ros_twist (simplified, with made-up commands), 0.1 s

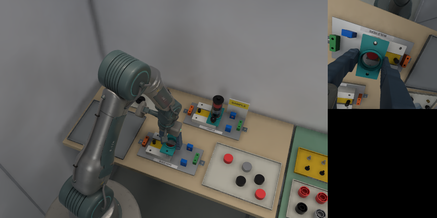R 451 -5 82, -2 8 -100, -18 98 8, 57. Base. Camera -148 -421 1261, 50 35 -79, 55 -84 -2

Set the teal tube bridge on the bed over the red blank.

twist: {linear: {x: 0.001, y: -0.001, z: -0.028}, angular: {x: -0.04, y: -0.01, z: 0.00}}
gripper: {position: 0.047}
cmd_vel: {linear: {x: 0.000, y: 0.000}, angular: {z: 0.00}}
